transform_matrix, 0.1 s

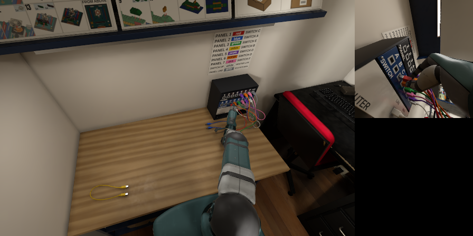R 679 -407 956, 80 -59 -5, 7 1 100, 1, tips 16 35 125, 16 58 126, 6 44 65. Base. Head -15 49. Camera 16 153 1737, 64 -17 -75, -26 -97 0
matrix: 0.590 0.070 0.804 0.679 0.806 0.008 -0.592 -0.407 -0.048 0.997 -0.052 0.956; gripper: 0.001; thumb: 0.016 0.035 0.125; index: 0.016 0.058 0.126; middle: 0.006 0.044 0.065
base: 0.000 0.000 0.000
head: -0.259 0.850

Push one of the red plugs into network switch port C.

matrix: 0.589 0.067 0.805 0.682 0.807 0.006 -0.591 -0.408 -0.045 0.998 -0.050 0.957; gripper: 0.000; thumb: 0.017 0.042 0.123; index: 0.017 0.050 0.123
